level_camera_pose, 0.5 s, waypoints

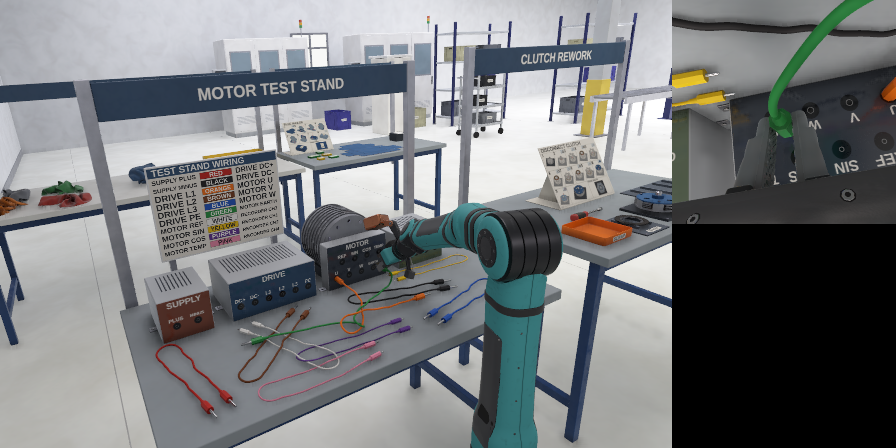R 125 654 1395, -40 69 60, -84 -1 -55, 15. Base. Camera 735, -2 33 94, 100 5 0
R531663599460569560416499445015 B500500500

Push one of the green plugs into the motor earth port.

R532672607464569562413500450000
